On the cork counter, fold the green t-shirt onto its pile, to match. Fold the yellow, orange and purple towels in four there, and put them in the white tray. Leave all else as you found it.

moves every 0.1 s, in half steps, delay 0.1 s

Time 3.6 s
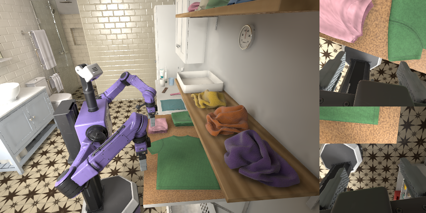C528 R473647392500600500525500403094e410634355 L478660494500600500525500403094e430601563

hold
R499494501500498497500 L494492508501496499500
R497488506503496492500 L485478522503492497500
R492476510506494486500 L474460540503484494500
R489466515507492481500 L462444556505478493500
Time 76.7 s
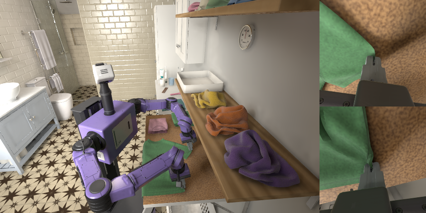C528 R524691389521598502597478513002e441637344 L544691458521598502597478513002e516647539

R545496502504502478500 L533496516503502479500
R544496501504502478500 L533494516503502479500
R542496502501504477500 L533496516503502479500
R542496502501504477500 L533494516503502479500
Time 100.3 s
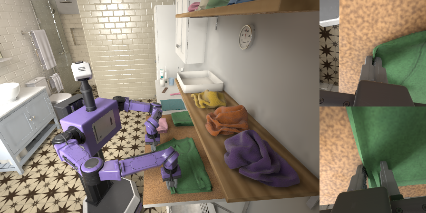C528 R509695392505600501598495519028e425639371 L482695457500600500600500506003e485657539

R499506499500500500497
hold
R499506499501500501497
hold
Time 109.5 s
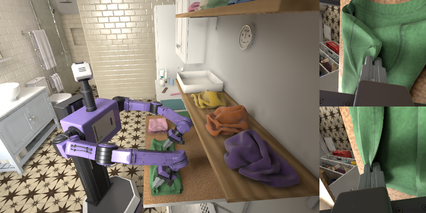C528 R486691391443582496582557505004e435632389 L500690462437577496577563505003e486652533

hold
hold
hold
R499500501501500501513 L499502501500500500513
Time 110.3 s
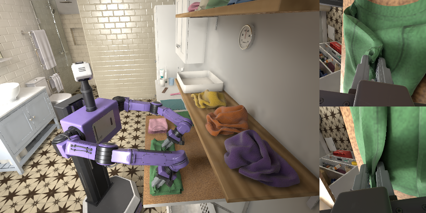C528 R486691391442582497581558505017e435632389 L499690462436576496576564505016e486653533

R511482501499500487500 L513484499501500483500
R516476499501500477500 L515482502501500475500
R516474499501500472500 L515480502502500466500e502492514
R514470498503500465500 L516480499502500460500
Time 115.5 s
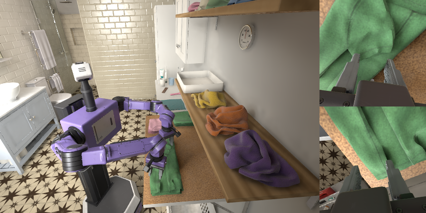C528 R487679397492600503595509469047e414615367 L506679452500600501584499555046e487647531

R495498512500518500500 L499500484501476499500
R494500511500518500500 L499500484501476499500
R494500511500518500500 L502500485501476499500
R494500511500518500500 L502500485501476499500
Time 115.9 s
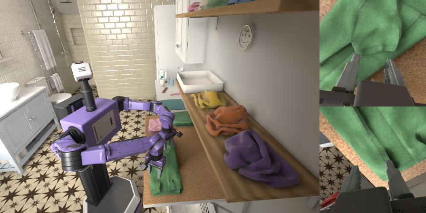C528 R486679399492600504590509457047e413614367 L506679449501600502573498568046e486647526

R495498512500518500500 L502500485500476500500
R494500511500518500500 L499500484500478500500
R494500511500518500500 L501500483500478500500
R494500511500516500500 L501500483501476499500
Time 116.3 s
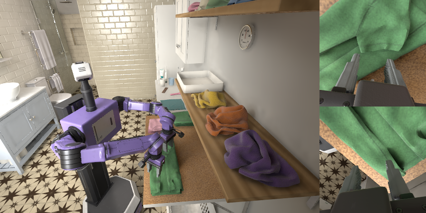C528 R485679401493600504584508447047e412612367 L506679446501600503563498578046e486647523

R495500510500516500500 L502500485501476499500
R495500510500518500500 L501500486501476499500
R494500511500518500500 L501500486501476499500
R494498511500518500500 L499498484501476499500
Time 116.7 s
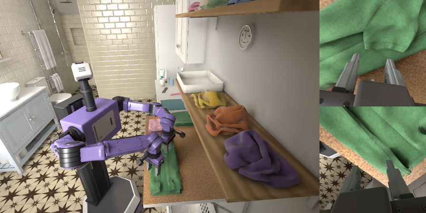C528 R484679403493600505579508439047e412611368 L506679444501600504552497585046e486647520

R494498511500518500500 L501498483500478500500
R494500511500518500500e497498500 L502500485500478500500
R494500511500518500500 L502500485501478499500
R494500511500518500500 L501500486501476499500
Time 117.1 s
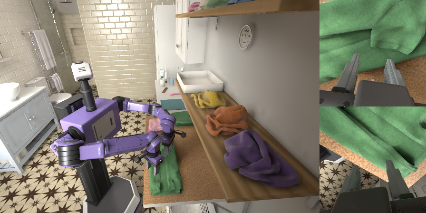C528 R483679405494600506572508431047e411609368 L507679441500600504539496592046e485647517

R495498510500518500500 L499498484501476499500
R494500511500518500500 L499500484500476500500
R495500512500518500500 L502500485500476500500
R495500512500518500500 L502500485501476499500
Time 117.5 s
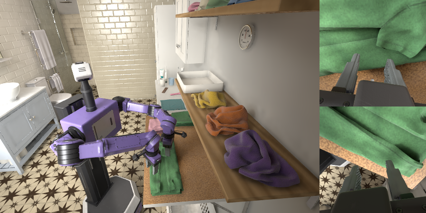C528 R482679407495600506562508422047e411608368 L507679438500600505523495597046e484647512

R495500512500518500500 L502500485501476499500
R494500511500516500500 L501500483501476499500
R494500511500516500500 L499500484500476500500
R494500511500518500500 L499500484501478499500
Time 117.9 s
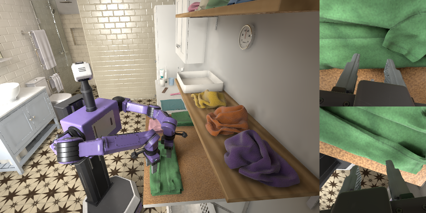C528 R481679409495600507554508416047e410606369 L507679435499600506509494599046e483647509

R494500511500518500500 L501500486501478499500
R494498511500518500500 L502500485500476497500
R494498511500518500500e497496500 L501500483500476500500e491508478
R494500511500518500500 L499500484500476500500
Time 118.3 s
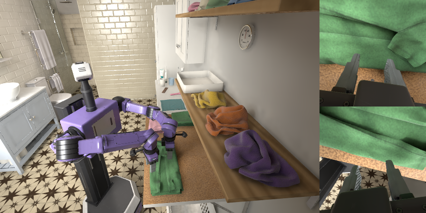C528 R480679411496600507545508411047e410605370 L507679432499600506496494600046e482647506

R495500510500518500500 L499500484501476499500
R495500510500518500500 L502500485501476499500
R495500512500518500500 L501498483501476499500
R494500511499518499500 L502498485500476500500
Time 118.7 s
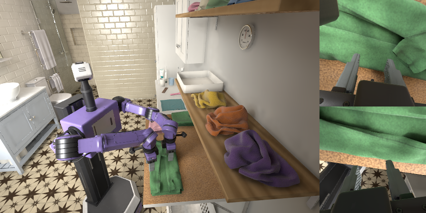C528 R479679413497600507533508406047e409603370 L508679429498600507479493598046e480647501

R497500508
R498498504500506500500 L500500494
hold
hold
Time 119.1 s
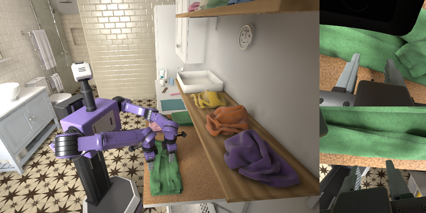C528 R479679414498600507528507404047e409602371 L508679428498600507472493596046e479647499

hold
B501500499
B508500489
B522499472
R502502496 B536499453
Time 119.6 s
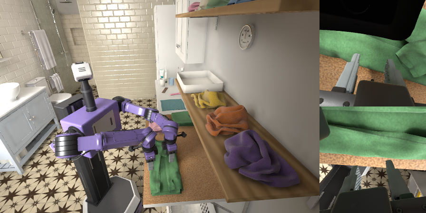C528 R479679413498600507528507404047e409602370 L508679427498600506473493596046e480647498

R505506490 L505506490 B544498444
R503506492 B544498443
B538498451
B525499468
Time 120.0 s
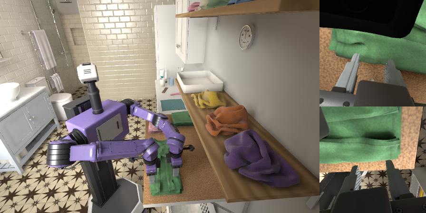C528 R483680388499600508511508401047e406602357 L514680396499600507490493599046e499647470

L495494507
R498496507 L500496508499498499500
R500496508
hold
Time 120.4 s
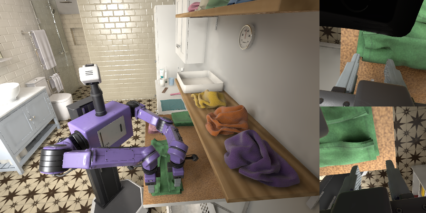C528 R483679382499600508508508401047e406602355 L514679390499600507493493600046e501647466

hold
hold
hold
hold
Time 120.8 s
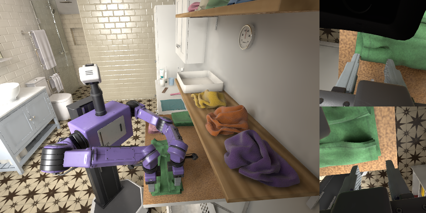C528 R483679383499600508508508401047e406602356 L514679390500600507492493599046e501647466

R500506503500500500504 L504506499500500500504
R503516503 L507516493
R504528504497502500500 L512528489499502501500
R507536507 L516534488497502500500
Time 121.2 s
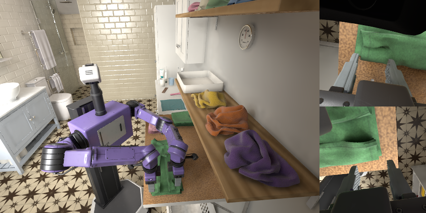C528 R483681383499600508508508401051e407603356 L515681390500600507492493599050e500648465

R505540509496502498500 L519538488
R505540509 L519538488497500500500
R504540504 L510540491
R501540501 L504542496
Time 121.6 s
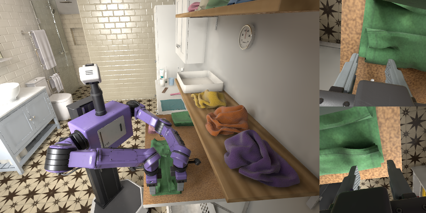C528 R484688385500600506507506400051e410604357 L518687388499600506493494600050e498651464

R500534500e510516496 L501536499
R500526500e507514496 L500528500
R499516501e504510496 L500516500
Re503506497
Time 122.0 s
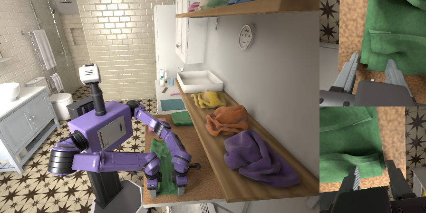C528 R485693385500600505507505400051e411606356 L519693387499600505493495600050e498654464

hold
R500500500
hold
L500502500
R500502500499500501500
R500504500 L500504500
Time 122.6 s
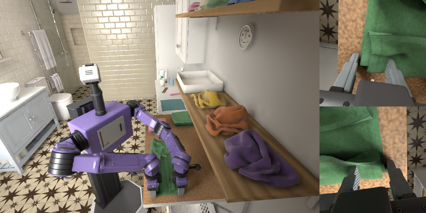C528 R484694385500600506507506400051e411607356 L518694387499600505493495600050e498654464

L500506500
R500504500
R500504500
R500506500 L500504500
hold
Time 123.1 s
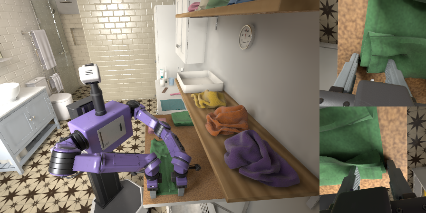C528 R484694385500600505507505400051e412607356 L518694387499600505493495600050e498654464

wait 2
R500504500500500500497 L500506500500500500497
hold
R500504500500500500497 L500506500500500500497
hold
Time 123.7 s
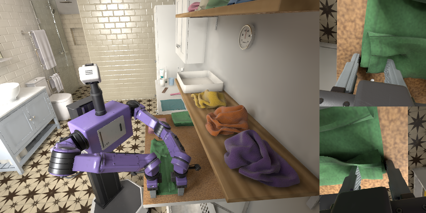C528 R484694385500600506507506400045e412607356 L518694387500600506493494600044e498655464

R500506497499500501497 L501506499500500500497
hold
R502508496499500501497 L501508499497500500497
hold
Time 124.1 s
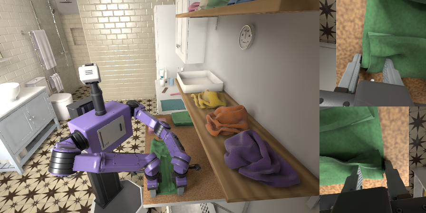C528 R484694385500600506507506400040e412607356 L518694388500600506493494600039e498654464

R502508496500500500497 L502508496499500501497
hold
R500506494497500500497 L500508494500500500497
R500508494
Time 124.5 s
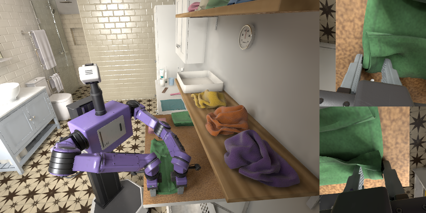C528 R484694386500600506507506400035e412607356 L518694388500600506493494600034e498655464

R500508494499500501497 L502506496499500499497
L502508496
R502508493499500501497 L502508496499500501497
hold
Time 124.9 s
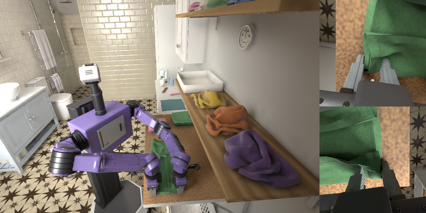C528 R484694386500600506507506400030e412607356 L518694388500600506493494600029e498655464

R500508494499500501497 L502508496499500501497
hold
R500508494499500501497 L502508496500500500497
L502508496
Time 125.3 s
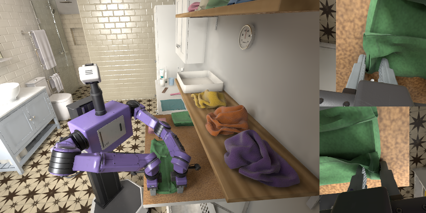C528 R484694386500600506507506400025e412607356 L518694388500600505493495600024e498655464

R500508494499500501497 L502508496500500500497
hold
R500508494499500501497 L502508496497500500497
hold
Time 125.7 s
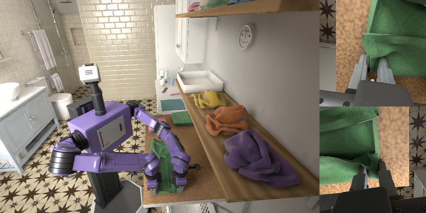C528 R484694385500600506507506400020e412607356 L518694388500600506493494600019e498654464

R500508494499500501497 L502508496500500500497
L502510496500500500500
R500508494500500500497 L502508496500500500497
hold
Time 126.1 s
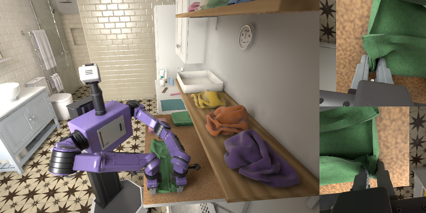C528 R484694386500600506507506400015e412607356 L518694388500600505493495600015e498655464

R500508494499500501497 L502508496500500500497
hold
R502510493499500501497 L502510496500500500497
hold
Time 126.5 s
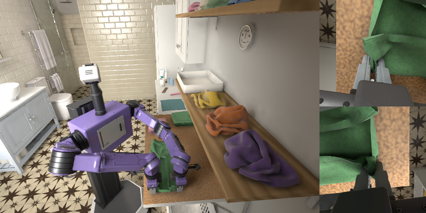C528 R484694386500600506507506400011e412607356 L518694388500600505493495600011e498655464

R500508494 L502508496499500501497
hold
hold
L503508497500500500500
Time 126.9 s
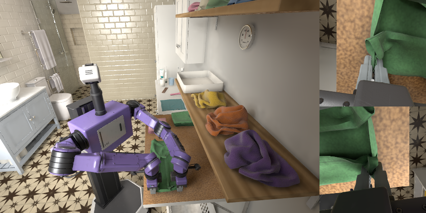C528 R484694385500600506507506400011e412607356 L518694388500600505493495600007e498655464

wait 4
R500510494
hold
hold
hold
R500508494499500501495 L502510496500500500497
hold
R500510494499500501497
hold
